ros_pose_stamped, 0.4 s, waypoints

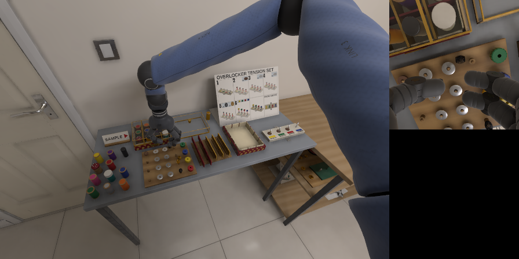R 648 184 75, 0 0 -100, 3 -100 0, 23, tips 0 -23 159, 15 22 160, -15 22 160. Base. Head 4 43. Camera 140 4 659, 72 5 -69, 7 -100 0
pose: {position: {x: 0.6485, y: 0.1844, z: 0.0748}, orientation: {x: -1.000, y: -0.015, z: 0.000, w: 0.002}}
gripper: {position: 0.0231}
thumb: {thumb_x: 0.0000, thumb_y: -0.0235, thumb_z: 0.1588}
index: {index_x: 0.0152, index_y: 0.0223, index_z: 0.1600}
middle: {middle_x: -0.0152, middle_y: 0.0220, middle_z: 0.1602}
base: {forward: 0.0000, left: 0.0000, turn_left: 0.000}
head: {pan: 0.073, tilt: 0.755}

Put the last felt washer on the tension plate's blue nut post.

pose: {position: {x: 0.6189, y: 0.2807, z: 0.0543}, orientation: {x: -0.983, y: -0.184, z: -0.001, w: 0.006}}
gripper: {position: 0.0230}
thumb: {thumb_x: 0.0000, thumb_y: -0.0234, thumb_z: 0.1591}
index: {index_x: 0.0152, index_y: 0.0218, index_z: 0.1601}
middle: {middle_x: -0.0152, middle_y: 0.0217, middle_z: 0.1604}
head: {pan: 0.072, tilt: 0.754}
